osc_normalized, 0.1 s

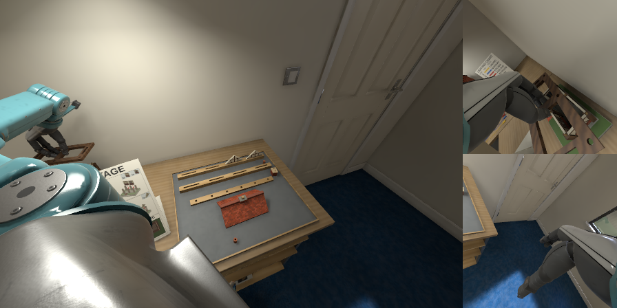R 429 -200 309, 0 0 -100, 100 0 0, 96, tips 15 -12 123, 21 106 124, 4 106 125. L -1 822 234, 0 -1 -100, 82 -58 0, 11, tips 14 -31 125, 21 -57 126, 5 -57 126. Base. Head 43 41. Camera 109 57 616, 55 51 -66, 68 -73 0

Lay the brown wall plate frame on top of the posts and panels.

[0.000, 0.000, 0.000, 0.000, 0.000, 0.000, -1.00, 0.000, 0.000, 0.000, 0.000, 0.000, 0.000, 0.000, 0.000, 0.000, -0.065, 0.046, -0.097, 0.000, 0.006, 0.056, 1.00, 0.000, 0.000, 0.000, 0.000, 0.000, 0.000, 0.000, 0.000, 0.000, 0.000, 0.000, 0.000, 0.000, 0.000]
